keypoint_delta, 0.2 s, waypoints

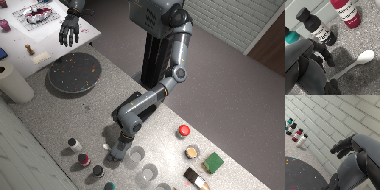R -314 700 736, -7 84 -54, -12 -54 -83, 90, tips 17 -7 124, 28 100 125, 6 100 125, -17 100 121. L -38 909 203, 3 100 -2, 49 0 87, 14, tips 17 -25 107, 26 -67 109, 6 -44 75, -13 -40 67. Camera 928, 8 85 52, 100 -9 0

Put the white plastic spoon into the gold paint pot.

R500500500500498496501503504t500500500i500500500m500500500 L501505500498500496502500504t500500500i500500500m500500500r500500500
